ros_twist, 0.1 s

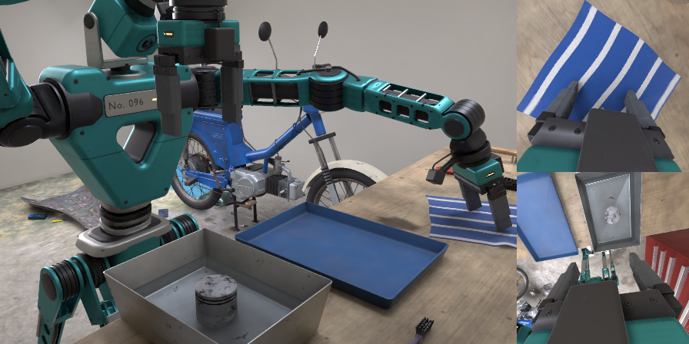R 450 -144 263, 0 0 -100, 0 -100 0, 94. L 677 401 18, 26 29 -92, 75 -66 0, 88. Camera 900 -547 386, -63 71 -31, 75 66 0

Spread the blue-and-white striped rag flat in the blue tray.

right_twist: {linear: {x: 0.000, y: 0.001, z: 0.000}, angular: {x: 0.00, y: 0.00, z: 0.00}}
right_gripper: {position: 0.094}
left_twist: {linear: {x: -0.001, y: 0.005, z: 0.001}, angular: {x: 0.00, y: 0.00, z: 0.00}}
left_gripper: {position: 0.088}
